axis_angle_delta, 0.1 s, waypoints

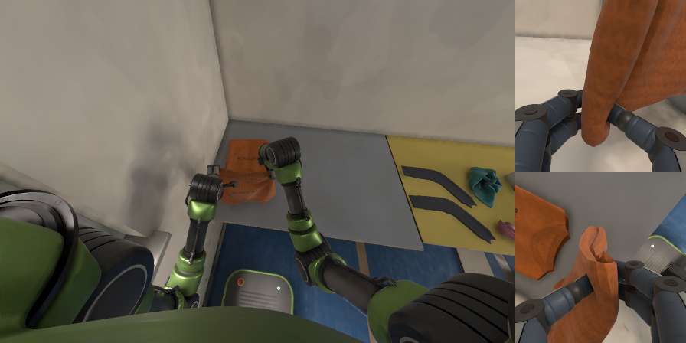R 512 15 345, 11 -7 -99, -75 -66 -3, 5, tips 0 -10 142, 12 13 146, -12 12 145. L 479 234 345, 85 26 -46, -45 -9 -89, 2, tips 0 9 142, 12 -11 145, -12 -9 144. Base. Head 8 56. Camera 103 11 951, 55 8 -83, 14 -99 0

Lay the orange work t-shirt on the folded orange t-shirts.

right position: 0.5 0.1 -2.8; rotation: 0.80 -0.59 0.04 9.3; gripper: 0.0; thumb: 0.0 2.1 -1.2; index: 0.0 -2.1 -1.1; middle: 0.0 -2.1 -1.0
left position: 0.6 0.1 -2.8; rotation: -0.69 0.50 -0.52 8.2; gripper: 0.1; thumb: 0.0 -2.3 -1.4; index: 0.0 2.0 -0.9; middle: 0.0 1.9 -0.9
base: 0.0 0.1 0.0
head: 0.2 0.0
